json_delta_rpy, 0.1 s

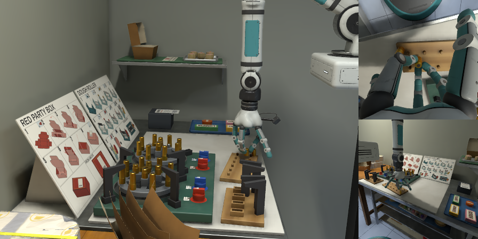R 381 -33 60, 0 0 -100, 92 40 0, 13, tips 0 -15 146, 104 -33 137, 8 12 147, -8 11 146, -104 -34 136. Base. Camera 497 1464 525, 9 -97 -24, -100 -9 2

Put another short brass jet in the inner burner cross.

{"arm": {"position": {"x": 12.7, "y": 5.4, "z": 15.6}, "rotation": {"roll": 0.0, "pitch": -0.1, "yaw": 2.5}, "grip": 0.00, "index": {"index_x": -1.7, "index_y": 0.6, "index_z": 1.4}, "little": {"little_x": 1.5, "little_y": 0.5, "little_z": 1.4}}}
